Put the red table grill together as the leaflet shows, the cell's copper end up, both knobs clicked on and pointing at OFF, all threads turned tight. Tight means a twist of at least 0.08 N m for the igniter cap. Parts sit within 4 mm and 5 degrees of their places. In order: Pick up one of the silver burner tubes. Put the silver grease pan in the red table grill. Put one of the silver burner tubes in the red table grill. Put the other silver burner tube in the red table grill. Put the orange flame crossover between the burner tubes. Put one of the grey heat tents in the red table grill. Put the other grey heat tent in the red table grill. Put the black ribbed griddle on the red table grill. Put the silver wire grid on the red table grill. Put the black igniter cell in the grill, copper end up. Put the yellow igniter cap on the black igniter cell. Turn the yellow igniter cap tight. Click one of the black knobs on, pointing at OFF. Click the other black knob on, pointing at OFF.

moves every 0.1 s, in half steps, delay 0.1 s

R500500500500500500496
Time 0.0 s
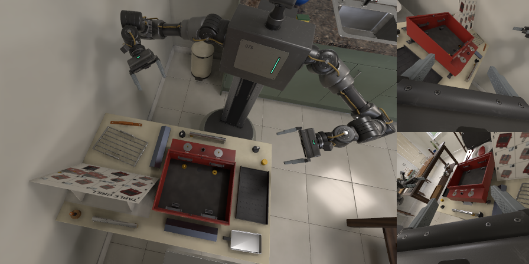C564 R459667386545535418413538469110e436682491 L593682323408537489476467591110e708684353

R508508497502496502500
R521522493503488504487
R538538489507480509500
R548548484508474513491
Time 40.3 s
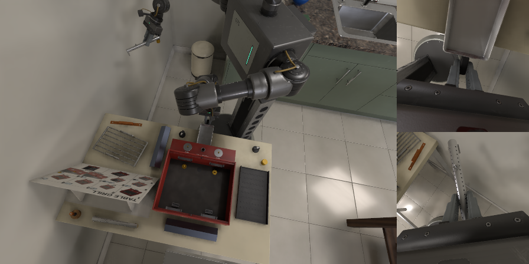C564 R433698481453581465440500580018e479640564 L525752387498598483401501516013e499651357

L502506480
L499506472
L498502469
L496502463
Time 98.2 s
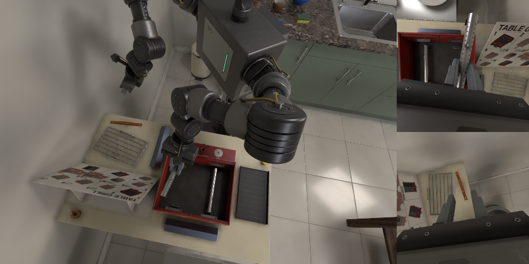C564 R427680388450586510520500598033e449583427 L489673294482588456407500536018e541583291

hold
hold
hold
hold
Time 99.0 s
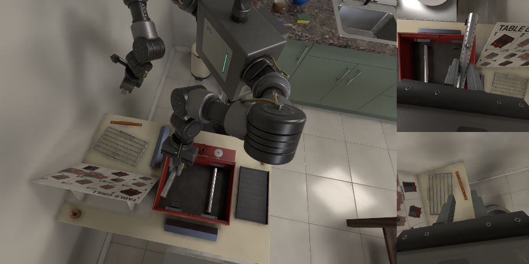C564 R426680387451586510520500598033e449583426 L488674293483588456407500536018e541583291

hold
R496502520 L504518502500498500500
R487506541500498502500 L504542502500494500500
R472514567500496502500 L502574502500488500500
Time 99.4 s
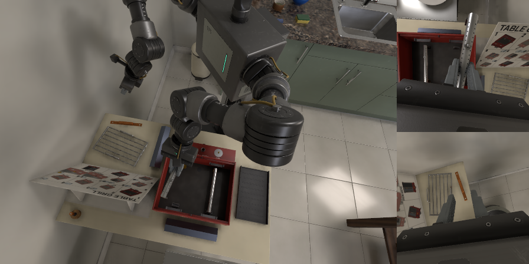C564 R425681390450586510520500598033e447583428 L489678293484588456406500535018e539585290

R461518588500494502500 L500596502500486500500
R452522609500494502500e447496582 L501620504500484500500e424574495
R451522621502494502500e448498592 L505630505500482500500e420588498
R452522629502494502500e447504602 L507632505500482500500e424596499
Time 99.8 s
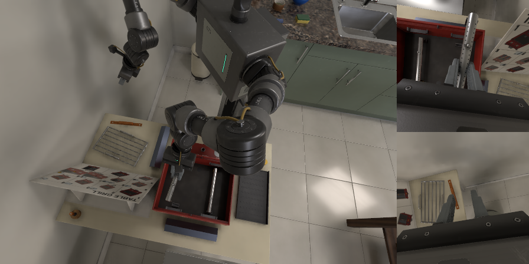C564 R416685410448585508516500599033e437582444 L489700293489588455403500524018e525599289

R452524627502494502500e446512612 L508624503500486500500e440598499
R452524625500494502500e451518619 L506606503500490502500e456586501
R453524621500494502500e449534633 L502588502
R456520609502494502500e455546633 L500576502
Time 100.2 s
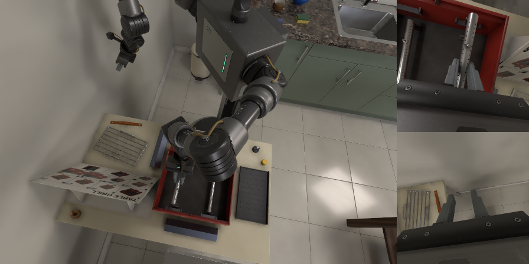C564 R407690434447585505511500599033e427586468 L490722293492588454401500516018e515617289

R464518592502494502500 L500568502e491572493
R474512567 L502558500e501570488
R485506542500498502500 L502544498
R494502519 L502526496
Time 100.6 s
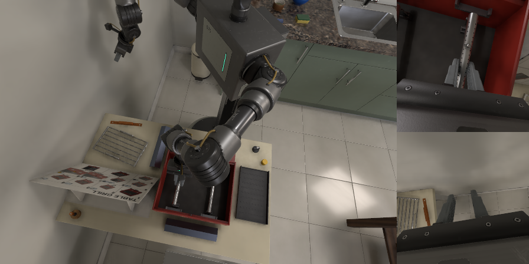C564 R401693449446584504508500600033e423592487 L490734294492588453401500516018e514629288

hold
hold
hold
hold
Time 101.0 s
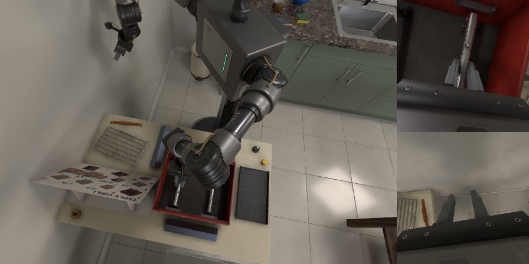C564 R401692450446584504508500600033e423593488 L490735293492588454401500517018e514630288

hold
L502502500500500498500
L502506502
L500510502499500496500
L500510502498500498500
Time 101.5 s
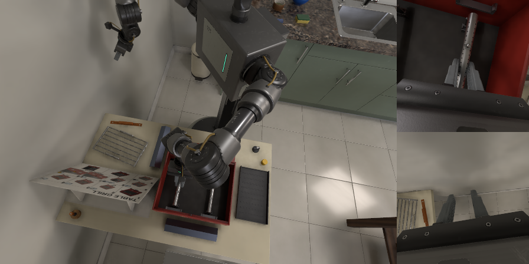C564 R401692450446584504508500600033e423593488 L490736293493588454401501517018e513631288

L500512500
L502512498
L500512498
L500512498
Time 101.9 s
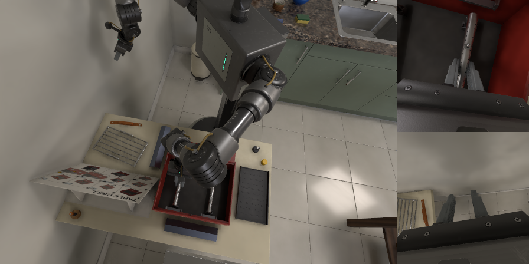C564 R401692450446584504508500600033e423593488 L490739294494588453401502517018e513633289

L500510500
hold
hold
L500500500
R500500500
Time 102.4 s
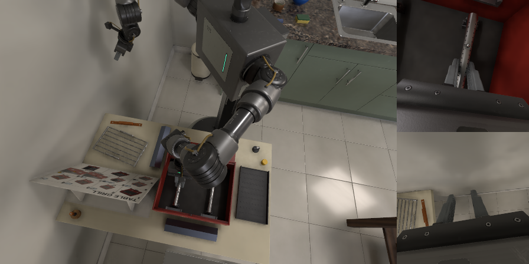C564 R401692450446584504508500600033e423593488 L490740294493588453401501517018e513634289

hold
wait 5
L500498500500500500524
L500500500
hold
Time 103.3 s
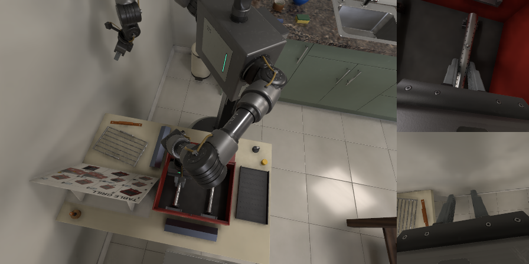C564 R401692450446584504508500600033e423593488 L490740294493588454401501517035e513634289

hold
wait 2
L500480500
L500456500
L498422500
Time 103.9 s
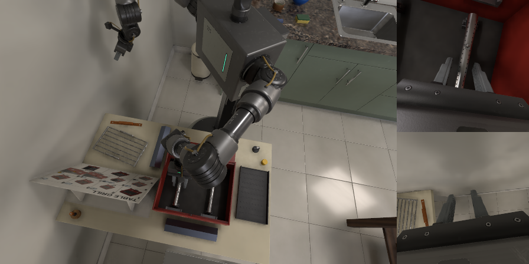C564 R401692450446584504508500600033e423593488 L490738294493588453401501517042e513631288

L500404502500502500500
L491404511498506500500
L481422524498512500500e492434519
L460444543498520500500
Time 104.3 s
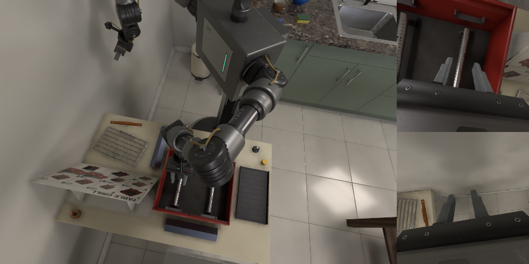C564 R401692450446584504508500600033e423593488 L489720295492588453402501519042e515617289

L440462563498530500500e449456552
L421480587496542501500e429474570
L407490603496550501497e422490579
L401502613496554501500e426508573
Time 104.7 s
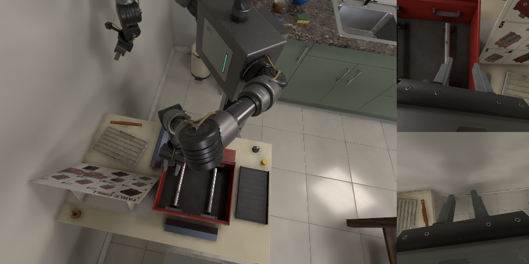C564 R401692450446584504508500600033e423593488 L476713309480587455409501541042e503612302

L399512614496554503500e430520574
L399522614497554506500e439528569
L399526614499554506500
L399530614499554506500
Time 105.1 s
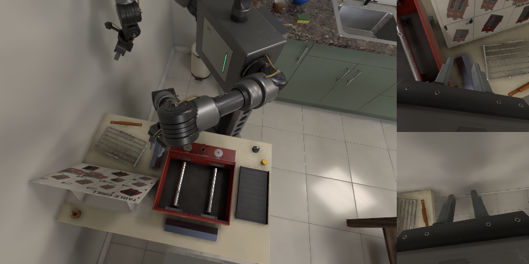C564 R401692450446584504508500600033e423593488 L457716331464585462430502571039e490616316

L401532615497556506500
L401536617497556506500e468544546
L403536615499554506500e472542545
L403536615501554506500e472542547
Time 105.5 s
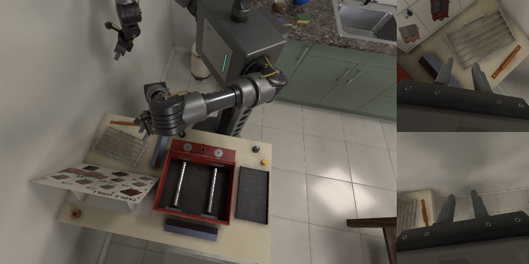C564 R401692450446584504508500600033e423593488 L437723354450584477461501592039e483625326

L405534613501554506500e476544543
L415528600501548506500e481540540
L429522586501542506500e486540531
L448514562501530506500e496540516
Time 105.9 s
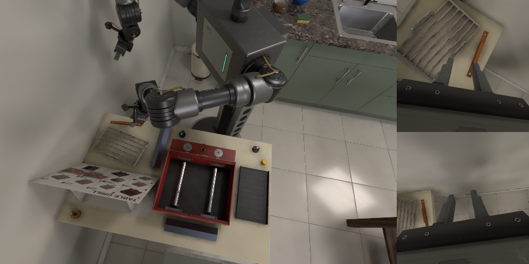C564 R401693450446584504508500600033e423593488 L420729376443582496494501600039e479633335

L465508540501520504500e495530505
L481504520502510502500e498518500
Le498506498
hold
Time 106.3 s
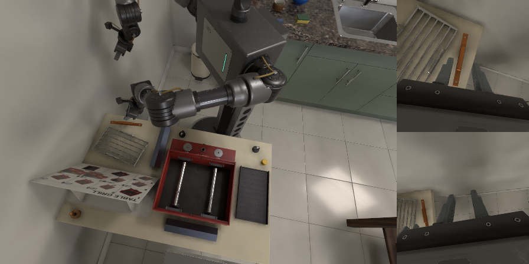C564 R401692450446584504508500600033e423593488 L413731384442581503506500600039e478637336

hold
hold
L492518499
L480536498
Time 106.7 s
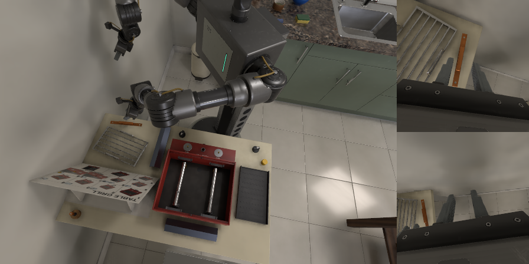C564 R401692450446584504508500600033e423593488 L413732384441581504506500600039e478638336

L470560498e500564514
L464570500e504580515
L468574500e508590517
L476568499e510578517
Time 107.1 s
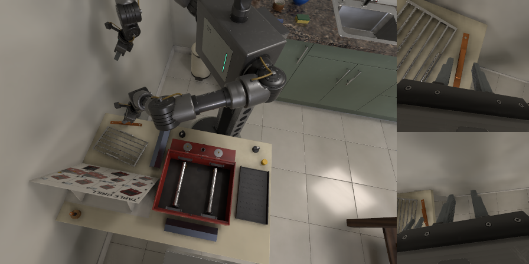C564 R401693450446584504508500600033e423593488 L406744383442581504506500600039e479652340

L488558499
L494542499
L498522500
hold
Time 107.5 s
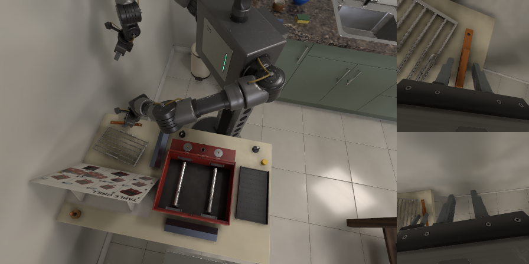C564 R401692450446584504508500600033e423593488 L405754383441581504506500600039e480661343

L500500500
L502500500500500500461
hold
hold
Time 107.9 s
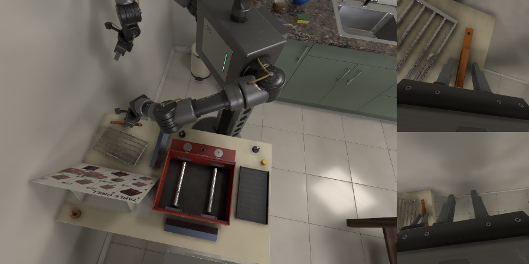C564 R401692450446584504508500600033e423593488 L405754384441581504506500600022e480661343

hold
hold
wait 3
L503480494
L512456487
